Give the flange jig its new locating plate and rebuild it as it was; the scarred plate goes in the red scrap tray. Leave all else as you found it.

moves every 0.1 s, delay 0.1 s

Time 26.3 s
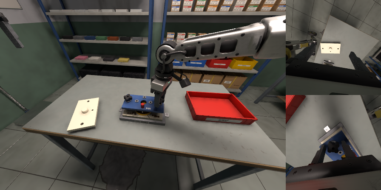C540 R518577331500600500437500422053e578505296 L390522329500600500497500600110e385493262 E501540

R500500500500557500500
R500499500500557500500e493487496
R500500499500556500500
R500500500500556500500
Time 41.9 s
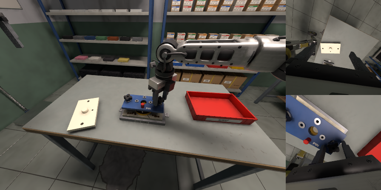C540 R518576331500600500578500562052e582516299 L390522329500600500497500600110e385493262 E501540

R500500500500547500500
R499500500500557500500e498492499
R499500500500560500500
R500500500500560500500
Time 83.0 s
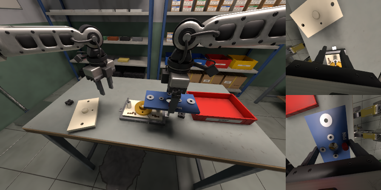C540 R526564316500600500485500401095e589500288 L458568340500600500556500583044e401511294 E501540

R540505475e538509471 L536501494500553500500
R537510476e534512472 L535502494500552499500
R531517480e529515476 L532512495500547499500
R525523484e523517481 L527523496500540500500
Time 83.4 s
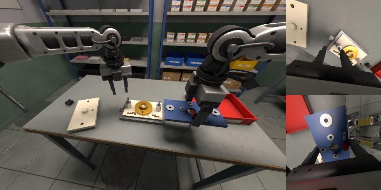C540 R543567306500600500485500401095e606504276 L474569338500600500598500519044e411512300 E501540

R518527488e516516487 L517525498500526500500
R513529491e510515493 L508521499500513500500
R507529495e505513499 L502512499
R502529498e501511504
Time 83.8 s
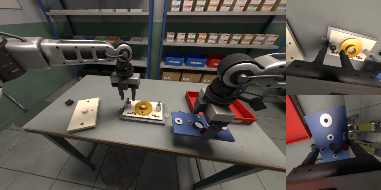C540 R550580301500600500485500401095e614511270 L481579337500600500599500485044e417517304 E501540

R500529500e498511507
R500528500e498510507
R500523500 L500500500
R500518500
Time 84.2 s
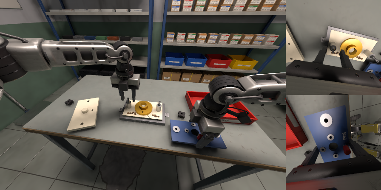C540 R551593301500600500485500401095e613516272 L481579337500600500599500485044e417518304 E501540

R500512500
R500507500
R500503500
R500501500
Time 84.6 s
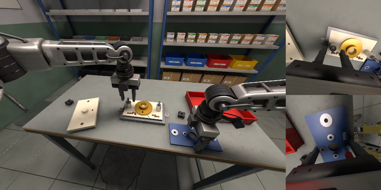C540 R551599301500600500485500401095e613519274 L481579337500600500599500485044e417518304 E501540

hold
hold
R500501500500500500515 L499508500
L499516500
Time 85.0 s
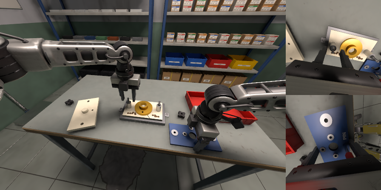C540 R551599301500600500485500401095e613519274 L481579337500600500599500485044e417518304 E501540

L499519501
R500499499 L500516500
R500491499 L500510500
R500481500 L500505500500501500460
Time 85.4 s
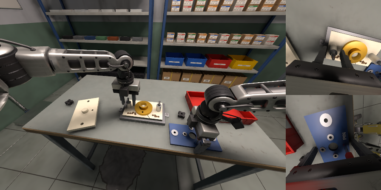C540 R551598301500600500485500401110e613519274 L480587337500600500599500485044e417522305 E501540

R500469500 L500502500500500500460
R500460500e502483490 L500500500500500500474
R500456500e501481490
R498455501500498500460e499482492 L500499500
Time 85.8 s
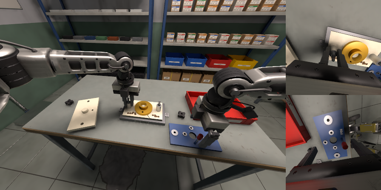C540 R551584301500600500485500401110e614514271 L480587337500600500599500485023e417522305 E501540

R492456507500490500460 L500491500
R484461514500479500460 L500480500
R474474523500466499463 L500468500
R467486531500455499500 L500460500
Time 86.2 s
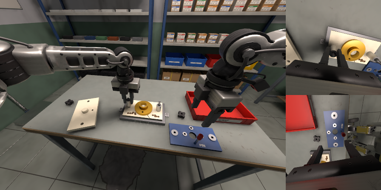C540 R546566305500600500508500400070e611507271 L480582337500600500599500485023e417520304 E501540

R463495535500449500500e464496536 L499462500
R462500535500448501500e462500534 L497471501
R462504535500448500500e462506532 L487485502
R463510534500450500500e462511529 L473498505
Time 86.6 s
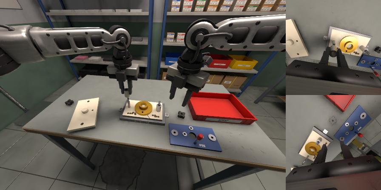C540 R530564320500600499574500433043e596505286 L479567337500600500599500485023e416514303 E501540

R469523528501459500500e468516524 L457513507
R478533520501470501500e478520518 L448526508
R489532512501483501500 L454537507
R497524505501493500500 L467543505
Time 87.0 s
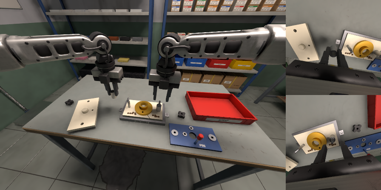C540 R518574331500600499598500482043e582511297 L460575340500600500599500485023e405517298 E501540

R500513501 L483543503e489516495
L494539501
L499527500
L500515500
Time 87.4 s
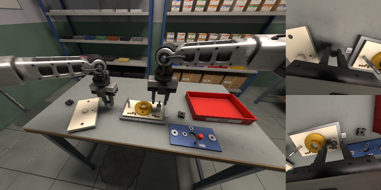C540 R517579331500600500599500486043e581514299 L454593341500600499599500485023e399525296 E501540

L500506500
L500502500
hold
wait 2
R501508500
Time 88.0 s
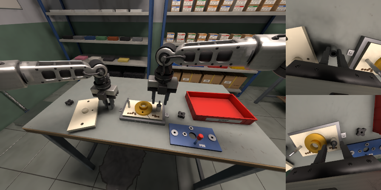C540 R517579331500600500599500485043e581514299 L453596341500600500599500485023e399527296 E501540

R502516499
R501519499
R500517500
R500511500
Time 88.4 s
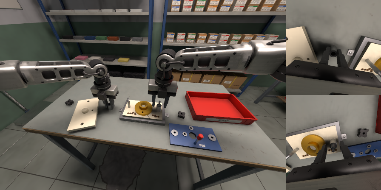C540 R518585331500600500599500485043e581518299 L453596341500600500599500485023e399527296 E501540

R500505500500500500460
R500501500500500500460
R500500500500500500460
R500500500500500500490
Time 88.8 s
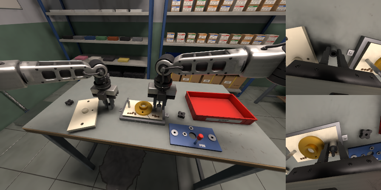C540 R518588331500600500599500485023e581519299 L453596341500600500599500485023e399527296 E501540

R500499500500500500490 L500501500500500500520
R500492500500500500490
R500482500
R500469500
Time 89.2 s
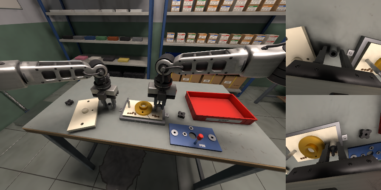C540 R518586331500600500599500485023e581518299 L453596341500600500599500485043e399527296 E501540

R500461500 L500498500
R500462500 L500491500
R502470500e500484495 L501481500500500500521
R511484504 L503469499
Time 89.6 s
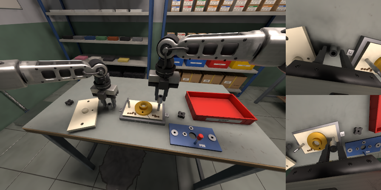C540 R518570331500600500599500485023e581510297 L454593341500600500599500485043e399525296 E501540

R522499508 L509460499
R537516513 L524457497
R548529517 L539461494500500500500
R552538518 L551475492e533483515
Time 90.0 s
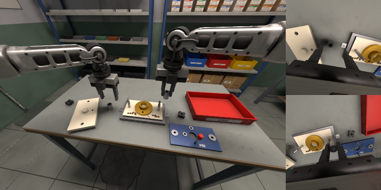C540 R527570335500600500599500485023e587512295 L459578341500600500599500485064e402520297 E501540

R548542517 L558488491e541487517
R534541512 L560496491
R519537507e506513498 L558500491
R508525503e501509501 L548509492
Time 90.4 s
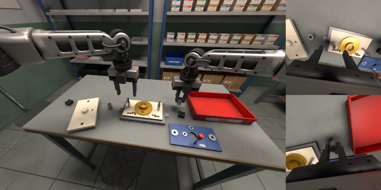C540 R547588341500600500599500485023e597521291 L483571337500600500599500485064e419514304 E501540

R502513501e500506501 L535517494
R499506500 L519521497
L507520499
L501512500
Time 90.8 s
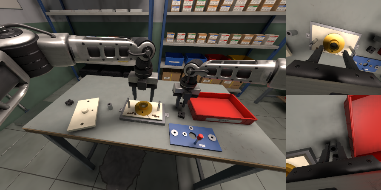C540 R549596342500600500599500485023e597524291 L499577334499600500599501485064e432516307 E501540

L500504500
hold
hold
hold
hold
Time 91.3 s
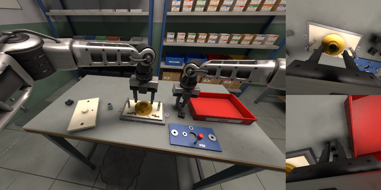C540 R549596342500600500599500485023e597524291 L499580334500600500599500485064e433518308 E501540

hold
L499507500
L499515501
L499518501
L499515500
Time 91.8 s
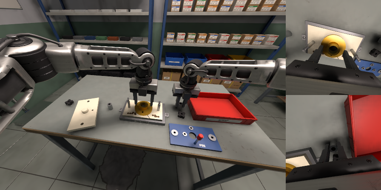C540 R549596342500600500599500485023e597524291 L499584334500600500599500485064e432520308 E501540

L500510499
L500504500500500500460
L500501500500500500460
L500500500500500500460
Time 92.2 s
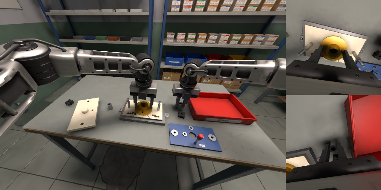C540 R549596342500600500599500485023e597524291 L499588334500600500599500485050e432522308 E501540

L500500500500500500490
R500501500500500500520 L500499500500500500490
L500491500500500500490
L500481500
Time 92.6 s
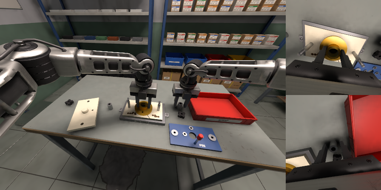C540 R549596342500600500599500485043e597524291 L499588334500600500599500485044e432522308 E501540

L500466500
R500498499 L499456501
R500491500 L495458504
R499481500500500500507 L487468508
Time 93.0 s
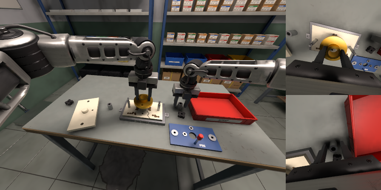C540 R549595342500600500599500485043e597524291 L498573334500600500599500485044e432516307 E501540

R493469498 L473482518
R483460496 L461492526
R466460495500501500500 L453499531
R451466492e471480514 L450503533e477504494
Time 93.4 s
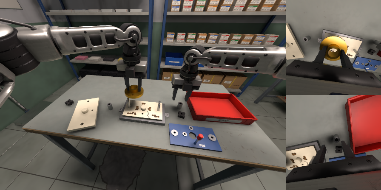C540 R543581341500600500599500485050e596519291 L485567343500600500599500485044e425514305 E501540

R443479491e464484516 L449514533e479508495
R441492490500501500500e460491517 L450525533e483515497
R440499490 L453535532e488521499
R442502491500501500500 L457540529e493524501
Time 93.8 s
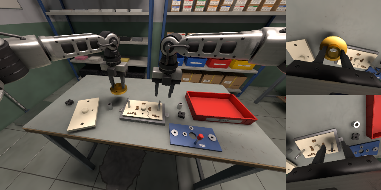C540 R519573337500600500599500484050e582513298 L463576358500600500599500485044e416519304 E501540

R452512491 L469540519e497520501
R465521493500501501500 L483536511
R482523496 L495524505
R494520499 L500512501
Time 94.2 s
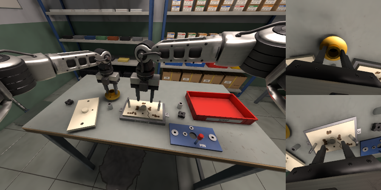C540 R500579334500600500598500482050e565514303 L451593366500600500599500485044e415528304 E501540

R499512500 L501504500
hold
L500499499
hold
hold
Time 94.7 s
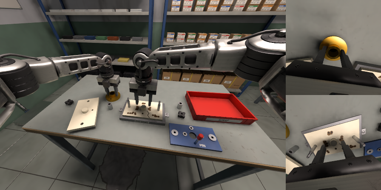C540 R499583334500600500598500482050e563517304 L451596366500600500599500485044e415530305 E501540

L500499500
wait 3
R500507499
R501514499
R501517499
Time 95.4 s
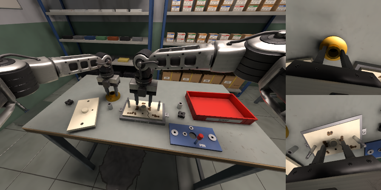C540 R499585334500600500598500482050e564518304 L451596366500600500599500485044e415530305 E501540

R501515500
R500509500
R500503500500500500460
R500501500500500500460
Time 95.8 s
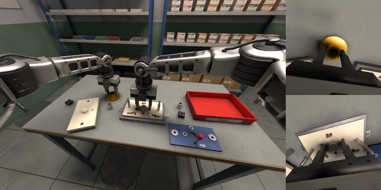C540 R499591334500600500598500482050e563521305 L451596366500600500599500485044e415530305 E501540

R500501500500500500461
hold
R500499500 L500501500500500500520
R500493500
R500485500
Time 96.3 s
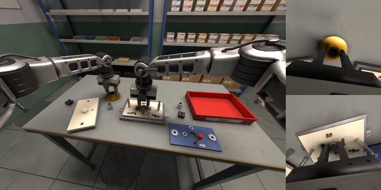C540 R499591334500600500598500482028e563521305 L451596366500600500599500485055e415530305 E501540

R500473500
R500464500 L500498499
R499460499 L500491499
R500462500 L499482499500499500486
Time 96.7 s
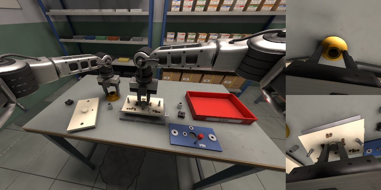C540 R499580334500600500598500482028e564516304 L451596366500600500599500485064e415530305 E501540

R502470500 L497470497500494500500
R505480500 L494463492500487500500
R516490501e512492496 L489467483500474500500
R529496502 L482478476500461500500
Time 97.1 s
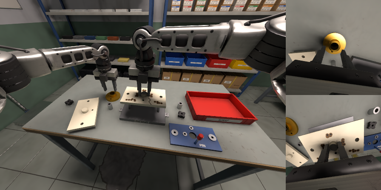C540 R500568334500600500598500482028e565510302 L450584364500600500600500495050e412524303 E501540

R542499502 L478489471500453500500
R552500503500499500500 L477497469500449500500
R556500503 L477500468500448500500
R557499503 L477500468500448499500e471495474
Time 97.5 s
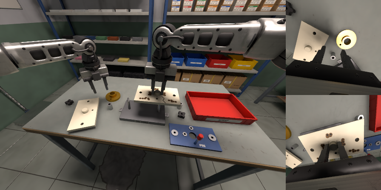C540 R517567335500600500599500483028e580510298 L441578352500600500582500558050e398520294 E501540

R557499503e538503479 L476500468499448499500
R557499503500499499500e534502478 L477501469499449500500
R556499503e532504477 L480506472500454500500
R556499503e529506477 L483510477500462500500
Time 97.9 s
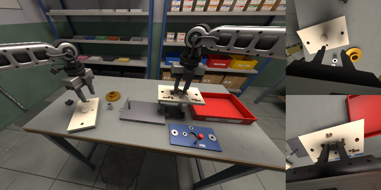C540 R543567336500600500599500484028e597512288 L431578338500600500518500598050e386519282 E501540

R557499503500499500500e526507477 L489515485499475500500
R557500503e523506477 L494517493500488500500
R556503504 L498511497500496500500
R555507504
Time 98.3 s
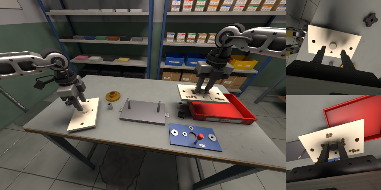C540 R568567337500600500599500485028e609515278 L425584331500600500478500598050e380521276 E501540

R551518503499499499500
R544529502 L500500501
R530535501
R516537501501500500500 L500500500
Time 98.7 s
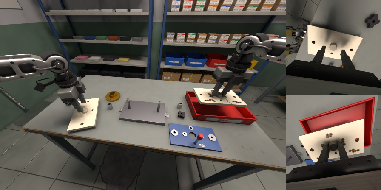C540 R590575338500600499599500486028e615520271 L425585331500600500477500597050e380522276 E501540

R506535501
R501532500
R500522500e499504502
R500512500
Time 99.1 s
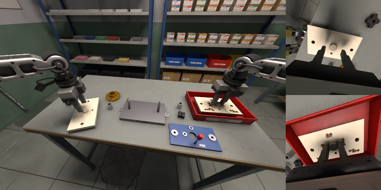C540 R594591339500600500599500486028e616526270 L425585331500600500477500597050e380522276 E501540

R499505500
hold
R500500500
R500500500
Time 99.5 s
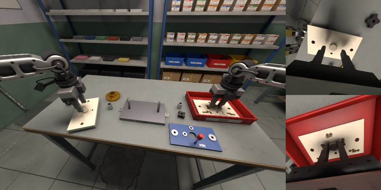C540 R594595339500600500599500486028e616527271 L425585331500600500477500597050e380522276 E501540

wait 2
R500501500500500500522 L500508500500499500500
L500515500
L500517499
R500499499 L501514500
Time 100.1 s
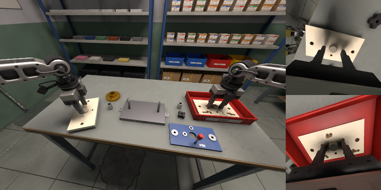C540 R594595339500600500599500486050e616527271 L425589331500600500476500597050e380523276 E501540

R500492499 L500509500
R500482500 L500504500500500500460
R500470500 L500501500500500500460
R500462500 L500500500500500500460
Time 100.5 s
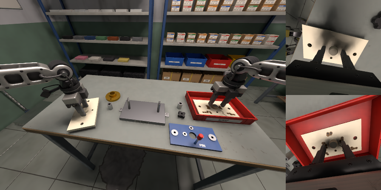C540 R594590339500600500599500486050e616526270 L425592331500600500476500597035e380524277 E501540

R500467500 L500500500500500500472
R500477500 L500499500
R500489500 L500494500
L501486500
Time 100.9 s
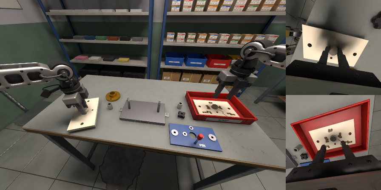C540 R594577339500600500599500486050e616522269 L425592331500600500476500597029e380524276 E501540

L505474500500504500500
L512465501500509500500
L526462502500519500500
L538462502500529500500
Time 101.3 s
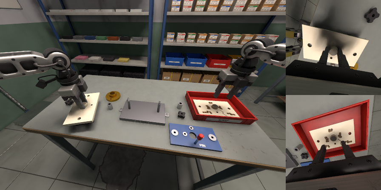C540 R594577339500600500599500486050e616522270 L429580331500600500486500599029e381521277 E501540

L547464502500536500500e525480524
L552467503500540500500e530479526
L555477503500541500500
L555488502500542500500
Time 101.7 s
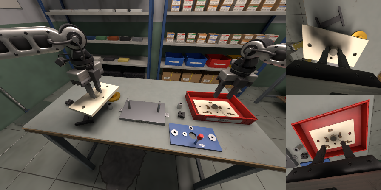C540 R594577339500600500599500486050e616522270 L454565333500600500549500587029e396512290 E501540

L555496503500542500500
L555498503500542499500
L554500502500542500500
L553500503501541500500e545499519
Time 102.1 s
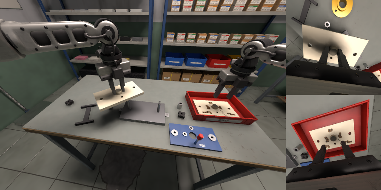C540 R594577339500600500599500486050e616522270 L475564333500600499588500548029e409512299 E501540

L550504503500538499500e543501515
L544509502500534499500
L531512501500525500500
L519512501501515500500
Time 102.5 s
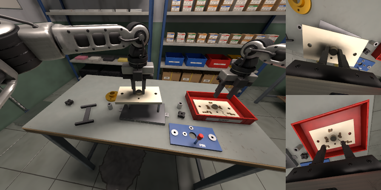C540 R594577339500600500599500486050e616522270 L495567334500600500600500494029e427513306 E501540

L508508500
L502502500500501500500
hold
hold
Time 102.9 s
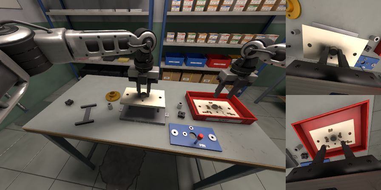C540 R594577339500600500599500486050e616522270 L499570334500600500599500486029e432515307 E501540

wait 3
L499501500500501500500
L499503499
L500505499
L500506499
